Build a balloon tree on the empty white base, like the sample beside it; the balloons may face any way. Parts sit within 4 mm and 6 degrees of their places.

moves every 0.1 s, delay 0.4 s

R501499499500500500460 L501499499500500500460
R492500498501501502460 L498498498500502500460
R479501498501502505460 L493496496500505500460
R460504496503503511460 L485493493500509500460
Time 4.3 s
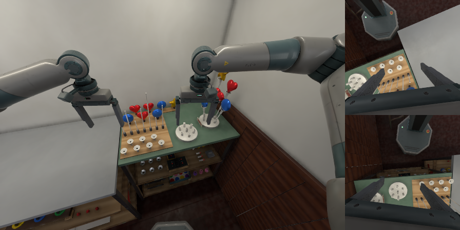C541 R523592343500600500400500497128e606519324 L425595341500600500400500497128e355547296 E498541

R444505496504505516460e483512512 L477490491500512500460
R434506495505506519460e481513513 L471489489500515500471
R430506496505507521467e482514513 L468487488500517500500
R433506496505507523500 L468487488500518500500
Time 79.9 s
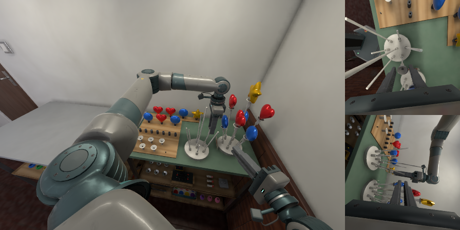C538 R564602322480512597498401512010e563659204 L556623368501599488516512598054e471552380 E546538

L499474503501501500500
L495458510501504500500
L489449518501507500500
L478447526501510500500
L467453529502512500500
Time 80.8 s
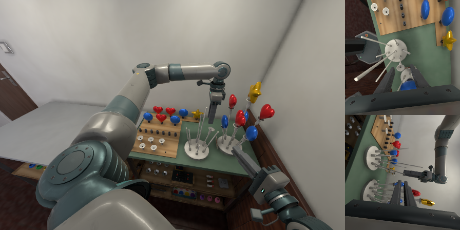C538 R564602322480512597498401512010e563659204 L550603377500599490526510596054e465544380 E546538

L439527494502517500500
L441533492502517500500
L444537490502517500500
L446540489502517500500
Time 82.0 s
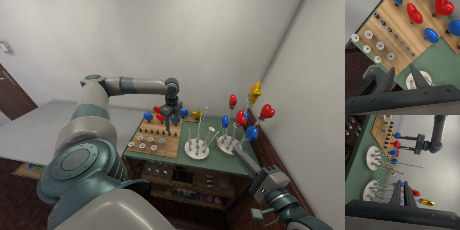C538 R565602322479512597498401512010e564659204 L494629375500600498574501567054e410556367 E546538

L492519497
hold
hold
hold
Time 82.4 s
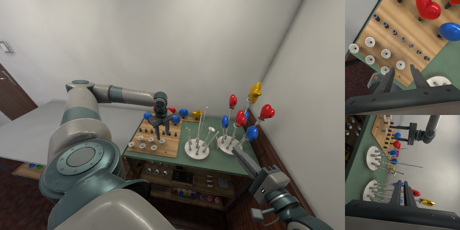C538 R565602322480512597498401512010e564659204 L483644372500600500581500558054e401558362 E546538

L500506499500500500490
L501513499
L501518499
L500516499
L500510499
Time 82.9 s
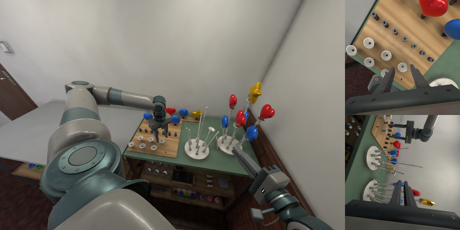C538 R565602322480512597498401512010e564659204 L482646372500600500582500558054e400559362 E546538

L500504499
hold
hold
L500499499500500500497
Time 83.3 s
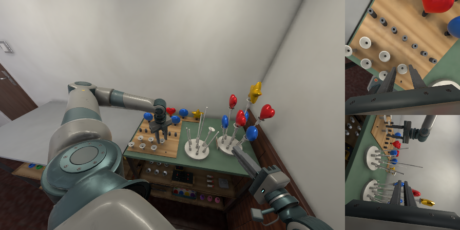C538 R565602322480512597498401512010e564659204 L482652372500600500582500558044e402560362 E546538

L500499499500500500496
hold
L500499498500500500497
hold
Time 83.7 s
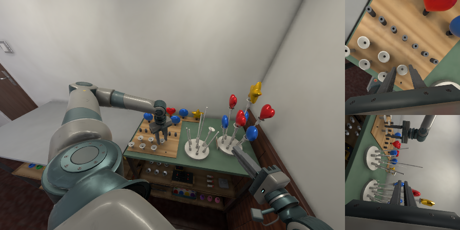C538 R565602322480512597498401512010e564659204 L482653373500600500582500558042e402560363 E546538

L500499498500500500497
L500497499
L500487499
L502475499500500499496
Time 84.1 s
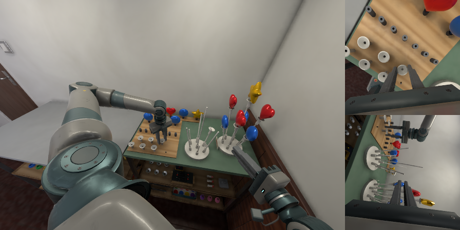C538 R565602322480512597498401512010e564659204 L482653372500600500582500558038e402560363 E546538

L510461499499500498509
L521453499498500497500
L535451500496500496500e518491513
L545453501495500495500e528490519
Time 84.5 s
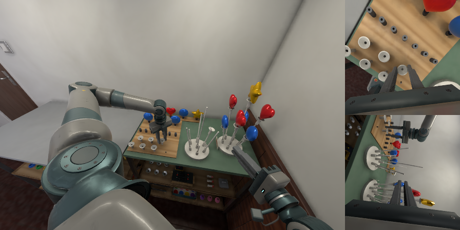C538 R565602322480512597498401512010e564659204 L482650372500600500582500557036e401559362 E546538

L551456502495500494500
L554458502495500494500
L554460503495500494500
L555462504495500494500
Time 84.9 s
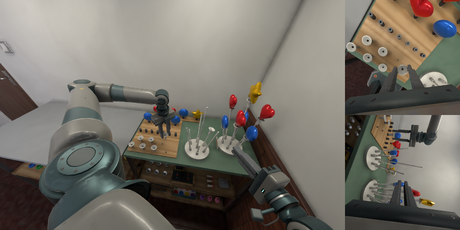C538 R565603322480512597498401512010e564659204 L492634373504600496582499558037e406557365 E546538

L551468503496500495500
L545476502497500495500
L532490500
L520501499
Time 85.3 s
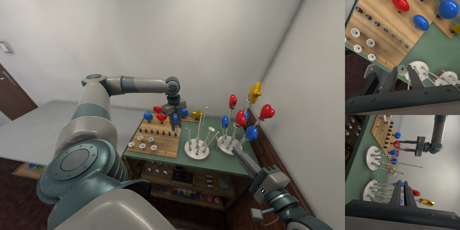C538 R565602322480512597498401512010e564659204 L510621374511599490582497558037e419554372 E546538

L509505498
hold
hold
hold
